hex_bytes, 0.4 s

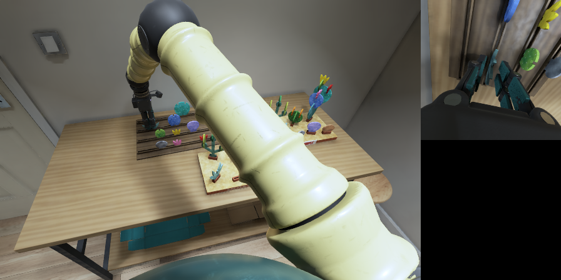R -292 633 755, 0 100 0, 25 0 -97, 29. Base. Camera 701, 0 71 70, 100 0 0

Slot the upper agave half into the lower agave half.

8027FD843800800800BD0800800800
